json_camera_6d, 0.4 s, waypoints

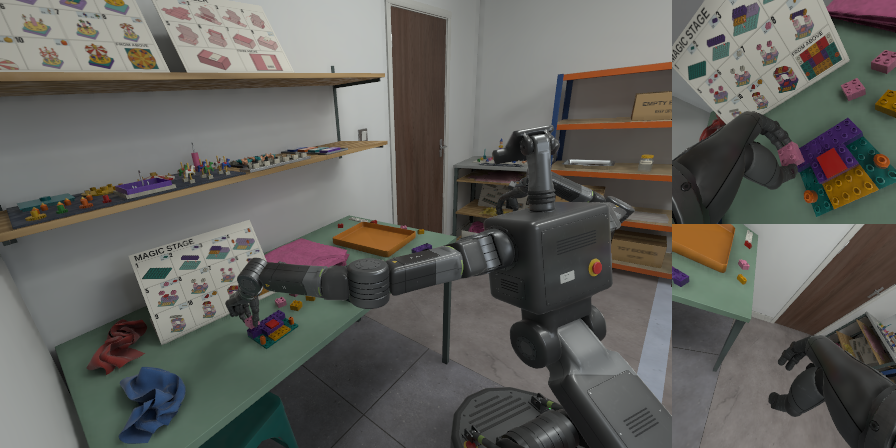R 743 -33 1399, 10 93 34, -35 -29 89, 44, tips 15 17 125, 24 76 125, 6 76 125, -10 40 66, -21 39 60. L -262 293 987, 9 93 35, 74 17 -65, 26, tips 16 -24 124, 24 -65 126, 7 -65 125, -11 -43 56, -22 -42 51. Base. Camera 648, -9 -94 -34
{"right": {"position": [0.743, -0.033, 1.399], "rotation": [-0.933, 0.204, -0.297, -0.348, -0.292, 0.891], "gripper": 0.044, "thumb": [0.015, 0.017, 0.125], "index": [0.024, 0.076, 0.125], "middle": [0.006, 0.076, 0.125], "ring": [-0.010, 0.040, 0.066], "little": [-0.021, 0.039, 0.060]}, "left": {"position": [-0.262, 0.293, 0.987], "rotation": [0.664, -0.316, 0.678, 0.742, 0.168, -0.649], "gripper": 0.026, "thumb": [0.016, -0.024, 0.124], "index": [0.024, -0.065, 0.126], "middle": [0.007, -0.065, 0.125], "ring": [-0.011, -0.043, 0.056], "little": [-0.022, -0.042, 0.051]}, "base": [0.000, 0.000, 0.000]}

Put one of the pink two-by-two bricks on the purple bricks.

{"right": {"position": [0.744, -0.033, 1.399], "rotation": [-0.933, 0.204, -0.297, -0.347, -0.291, 0.891], "gripper": 0.044, "thumb": [0.015, 0.017, 0.125], "index": [0.023, 0.076, 0.125], "middle": [0.006, 0.076, 0.125], "ring": [-0.010, 0.040, 0.066], "little": [-0.021, 0.039, 0.059]}, "left": {"position": [-0.262, 0.300, 0.990], "rotation": [0.663, -0.312, 0.680, 0.743, 0.167, -0.648], "gripper": 0.011, "thumb": [0.018, -0.051, 0.116], "index": [0.022, -0.052, 0.121], "middle": [0.005, -0.052, 0.120], "ring": [-0.010, -0.043, 0.056], "little": [-0.022, -0.042, 0.051]}, "base": [0.000, 0.000, 0.000]}
